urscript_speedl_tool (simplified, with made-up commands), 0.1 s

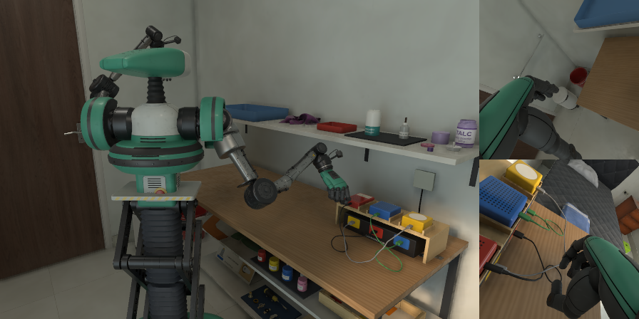R 383 487 1132, 5 100 2, 47 -1 -88, 9, tips 18 30 107, 18 65 107, 6 44 74, -10 40 66, -21 39 60. L -364 10 1589, 0 100 0, -2 0 -100, 96, tips 15 12 123, 21 -106 124, 4 -106 125, -13 -107 122, -28 -104 102. Base. Camera 636, 0 26 97, 100 1 0

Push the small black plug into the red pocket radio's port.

right: speedl(in_tool([-0.139, 0.075, -0.092, 0.00, 0.00, 0.00]), a=5)
right: rq_move(230)
right: set_thumb([0.000, 0.000, 0.000])
right: set_index([0.000, 0.000, 0.000])
right: set_middle([0.000, 0.000, 0.000])
right: set_ring([0.000, 0.000, 0.000])
right: set_little([0.000, 0.000, 0.000])
left: speedl(in_tool([0.000, 0.000, 0.000, 0.00, 0.00, 0.00]), a=5)
left: rq_move(0)
left: set_thumb([0.000, 0.000, 0.000])
left: set_index([0.000, 0.000, 0.000])
left: set_middle([0.000, 0.000, 0.000])
left: set_ring([0.000, 0.000, 0.000])
left: set_little([0.000, 0.000, 0.000])
set_base([0.000, 0.000, 0.00])
